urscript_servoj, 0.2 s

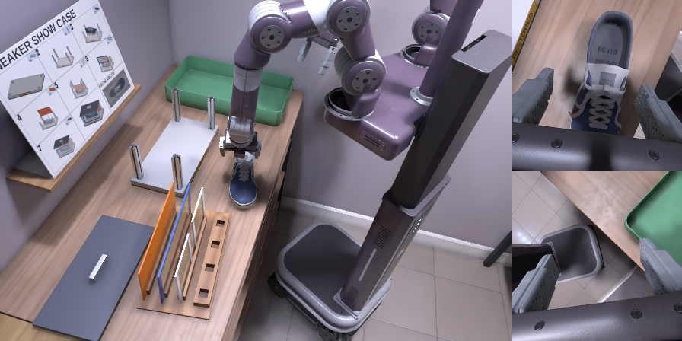R joints -12 10 41 109 60 30 54, 352 -31 279, -2 43 -90, 99 -12 -7, 94. L joints 50 27 67 83 78 27 7, 308 331 120, 31 -32 -90, -72 -70 0, 94. Torso joints 870. Base. Camera -346 988 993, 46 -52 -71, -70 -71 7
servoj([-0.2009, 0.1757, 0.7130, 1.8942, 1.0436, 0.5190, 0.9425]) # right
rq_move(0) # right
servoj([0.8739, 0.4633, 1.1775, 1.4433, 1.3542, 0.4715, 0.1269]) # left
rq_move(0) # left
set_torso([0.870])
set_base([0.000, 0.000, 0.0000])

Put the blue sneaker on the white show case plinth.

servoj([0.8833, 0.4340, 1.2203, 1.4486, 1.3803, 0.4679, 0.0876]) # left
